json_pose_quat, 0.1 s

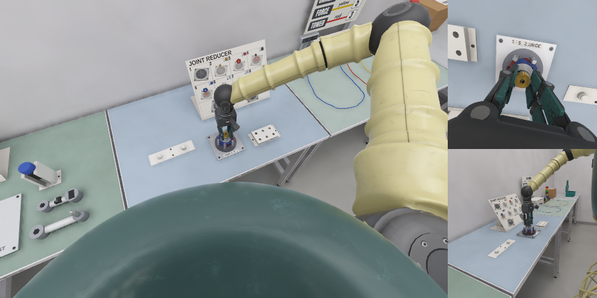R 634 -132 92, 0 -1 -100, -8 100 -1, 26. Base. Head -12 60. Camera 117 -15 847, 50 -10 -86, -21 -98 0
{"arm": {"position": [0.634, -0.132, 0.092], "rotation": [0.000, -0.039, 0.999, -0.006], "gripper": 0.026}, "base": [0.000, 0.000, 0.000], "head": [-0.207, 1.039]}

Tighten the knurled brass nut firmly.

{"arm": {"position": [0.633, -0.132, 0.092], "rotation": [-0.001, 0.194, 0.981, -0.005], "gripper": 0.018}}
